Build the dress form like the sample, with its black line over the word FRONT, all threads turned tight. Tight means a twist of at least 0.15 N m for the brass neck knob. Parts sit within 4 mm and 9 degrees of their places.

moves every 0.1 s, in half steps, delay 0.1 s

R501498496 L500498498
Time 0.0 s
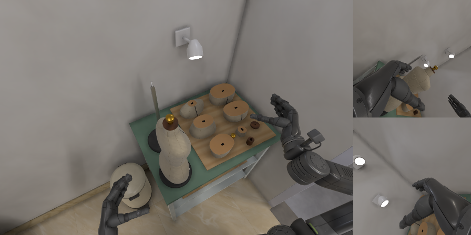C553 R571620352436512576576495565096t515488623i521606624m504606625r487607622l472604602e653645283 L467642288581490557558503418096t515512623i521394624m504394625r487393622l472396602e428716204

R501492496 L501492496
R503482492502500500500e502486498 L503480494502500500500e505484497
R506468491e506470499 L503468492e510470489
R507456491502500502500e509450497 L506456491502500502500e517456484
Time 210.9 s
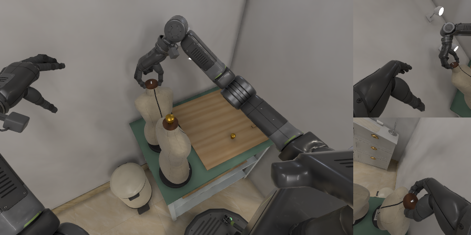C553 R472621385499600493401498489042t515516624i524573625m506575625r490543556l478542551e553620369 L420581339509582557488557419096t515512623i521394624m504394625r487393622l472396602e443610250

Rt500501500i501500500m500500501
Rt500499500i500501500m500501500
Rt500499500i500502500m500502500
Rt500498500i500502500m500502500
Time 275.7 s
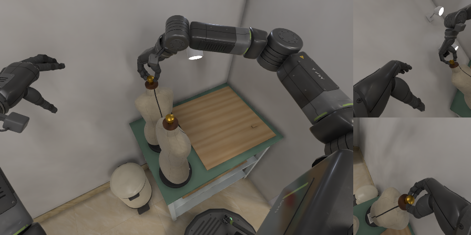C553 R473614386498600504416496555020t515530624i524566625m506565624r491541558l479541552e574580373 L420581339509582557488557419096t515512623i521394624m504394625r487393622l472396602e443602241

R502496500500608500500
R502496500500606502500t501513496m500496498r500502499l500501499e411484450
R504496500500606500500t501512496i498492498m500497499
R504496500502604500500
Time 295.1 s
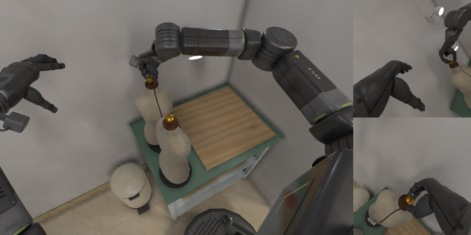C553 R473614386499600504435496576018t511530623i525564625m505562624r490543556l478541551e569578371 L420581339509582557488557419096t515512623i521394624m504394625r487393622l472396602e443602241

R500498498500528500500
R500496498500524500500
hold
Rt515527489i496485495m500491496
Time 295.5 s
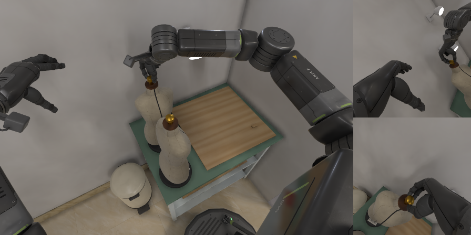C553 R473614386499600504446496584018t512530623i525564625m505562624r490543556l478541551e566578370 L420581339509582557488557419096t515512623i521394624m504394625r487393622l472396602e443602241

hold
R500498498500504500500
R500498498500518500500e485488489
R500498498500530500500
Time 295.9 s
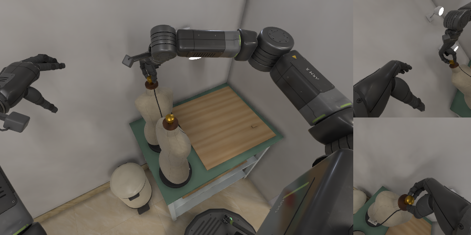C553 R473614386499600504448496585018t512530624i524565625m505562624r490543556l478541551e566577370 L420581339509582557488557419096t515512623i521394624m504394625r487393622l472396602e443602241

R498496496502522500500t515528488m500494497
hold
hold
Rt514527489i497482494m501498500
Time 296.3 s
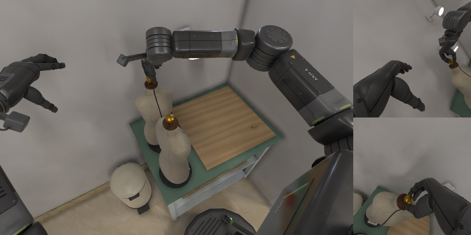C553 R474614386500600505459496591016t515531623i523566625m505558622r490543556l478541551e563576368 L420580339509582557487557419096t515512623i521394624m504394625r487393622l472396602e443602241

Rt511521493i498486496m500499500
R496498496t503507498i499495499
Rt499499500i501500500m499500500
Rt500499500i500501500m500502500
Rt501499500i500502500m500503500
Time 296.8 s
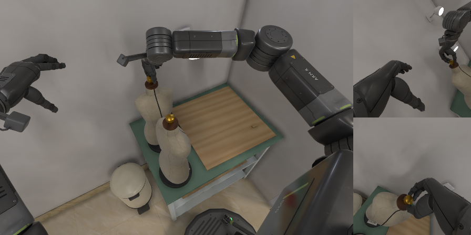C553 R474614386500600505459495591019t513528624i523566626m505558623r490543556l478541551e563576368 L420580339509582557487557419096t515512623i521394624m504394625r487393622l472396602e443602241

Rt502499500i500503500m500503500
Rt503495500i500506500m500507501r500499501l500499501
Rt503491500i500508500m501514502r500499502l501498503
Rt503490500i500506500m501515502r500498506l501498505
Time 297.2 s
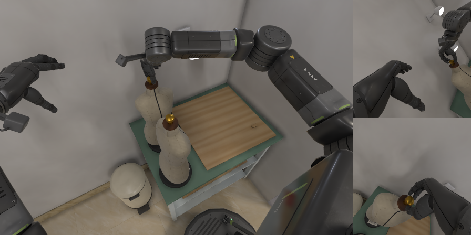C553 R473614386500600505459495591028t514524624i523571626m505564623r490542556l478541551e563576368 L420581339509582557488557419096t515512623i521394624m504394625r487393622l472396602e443602241

Rt500495500m501509501r500499504
Rm500502501
Rt499501500r500498503l500500502
Rm500499500r500498503
Rr500499503
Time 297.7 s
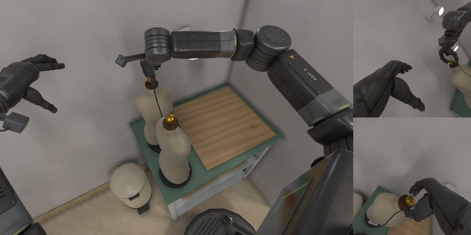C553 R473614386500600505459495591043t515518624i523575626m506575625r490540561l478539556e562576368 L420581339509582557488557419096t515512623i521394624m504394625r487393622l472396602e443602241

Rl501500502
Rr500501502
hold
Rl500500501
hold
R502498498500494500500t500502500i500496499m500498500
R502498498498454500500t500504500m500496500
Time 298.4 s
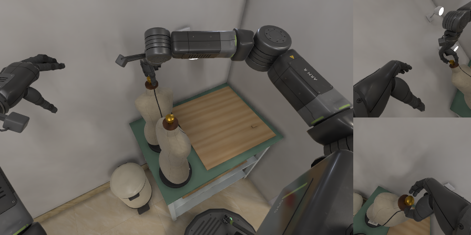C553 R473614386500600505459496591042t515518624i523575626m506575625r490540566l479539559e563576368 L420581339509582557488557419096t515512623i521394624m504394625r487393622l472396602e443602241

R504498500498412500500i500496500
R506498504500396502500t500507499i500497500m500497499
R506498502500398502500t500501500i500500501m500499500
R504496502500424502500t500505500i500498500m500497500e523518509
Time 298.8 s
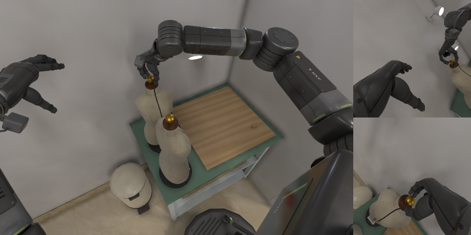C553 R473614385498600504421497561034t515522624i523571625m506571625r490540566l478539559e572580373 L420581339509582557488558419096t515512623i521394624m504394625r487393622l472396602e443602241

R500496500500466502500t501513498i499493499m500493499r500501498l501501498
R500496498500492502500t500499501i501500500m500501501r500500501l501500500
Ri500502500r500500501
Rt500496501i501502500m500502501
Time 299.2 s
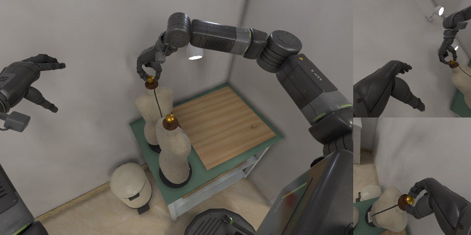C553 R473614386497600503405496531024t515528624i523567625m506566624r490540565l479540558e575582374 L420581339509582557488557419096t515512623i521394624m504394625r487393622l472396602e443602241

R500498496t500499500m500495500l500500501
R499498492t500501500i500501500
Ri500501500m500495500
Rm500495500
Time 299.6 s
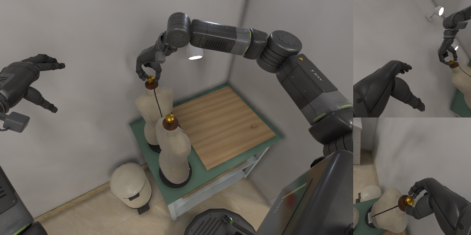C553 R472614385496600503405495531029t515524625i524570625m506566625r490540566l479539560e575582374 L420581339509582557488557419096t515512623i521394624m504394625r487393622l472396602e443602241

R502496496t501514497i499494499m500494498r500500498l500500499
Rt502525492i499488497m500490495r500500497l500500497
Rt502520494i499491498m500492495l501500497
Rt501514496i500497499m500492496r500500497
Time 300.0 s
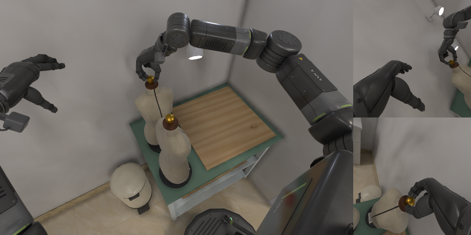C553 R472614385496600503405496531022t515528624i523565624m506564626r490540565l479539559e575582374 L420581339509582557488557419096t515512623i521394624m504394625r487393622l472396602e443602241

Rt501516495i499496499m500489495r500500497l501501497
Rt501520494i499494499m499488495
Rt502521493m499487495r500500497
R500496498500512500500t502525491i499492498m499486494r500500497l500500498
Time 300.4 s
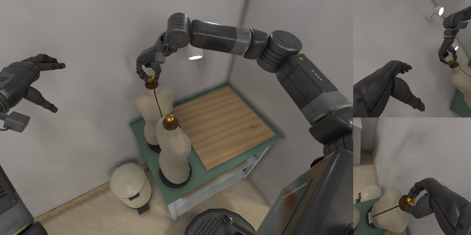C553 R473614385496600503405496531021t515529624i523564624m506565625r490540561l479540555e575582374 L420581339509582557488557419096t515512623i521394624m504394625r487393622l472396602e443602241

R500496498500530500500t503528489i499491497m500485493l500500498
R500496498502532500500t503530488i499490497m500484493r500501497l500500498
R500496498502518500500t505532487i498488496m500481492l500501498
hold
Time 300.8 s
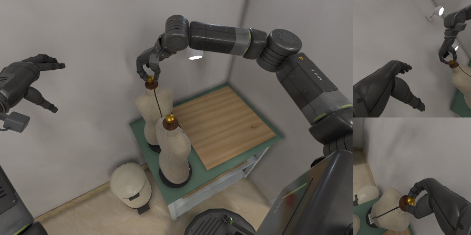C553 R472614385497600503411496545020t513529624i523563624m506565625r490540558l479540553e574581373 L420581339509582557488557419096t515512623i521394624m504394625r487393622l472396602e443602241

Rt508532487r500501499
hold
R502496498500510500500
R500496498500528500500i499490497r499501499l500501499
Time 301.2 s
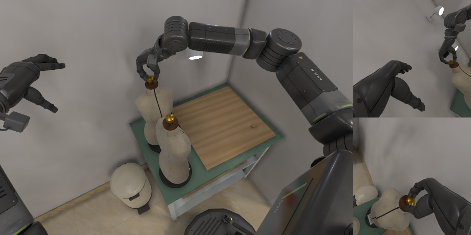C553 R472614385497600504412496547020t513529624i523562624m508565626r490541557l478541551e574581373 L420581339509582557488557419096t515512623i521394624m504394625r487393622l472396602e443602241

R500496498500530500500t508531488
hold
Rt511530488i498492497r500501500
R502496500500502500500t512529489i498494498m497481492
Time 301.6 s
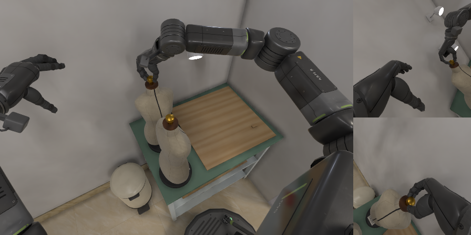C553 R472614385497600504420496559019t510529624i524561624m509565626r490542556l478542551e572579372 L420581339509582557488557419096t515512623i521394624m504394625r487393622l472396602e443602241

Rt513528490m497482492
Rt513527490
R502496500500512500500i498494498m497483492
R502498500500528500500t514526490
R502496498500530500500t513526491i498494498
